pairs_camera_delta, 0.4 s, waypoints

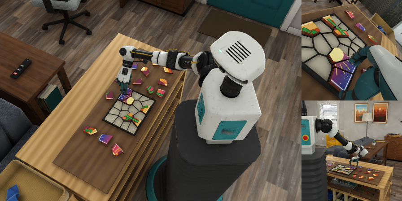R -148 -79 1665, -5 65 76, -30 72 -63, 65, tips 15 6 124, 23 86 126, 7 87 126, -10 41 60, -22 40 55. Base. Camera 1428, 2 -54 -84

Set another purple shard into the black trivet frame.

position x=-25 y=-26 z=+4 rotation rx=+0.3 ry=+9.4 rz=+13.6 grip=-1 thumb thumb_x=+0 thumb_y=+1 thumb_z=+0 index index_x=+0 index_y=+0 index_z=+0 middle middle_x=+0 middle_y=-1 middle_z=-1 ring ring_x=+0 ring_y=+0 ring_z=+4 little little_x=+0 little_y=+0 little_z=+3 | base forward=+0 left=+0 turn_left=+0.0
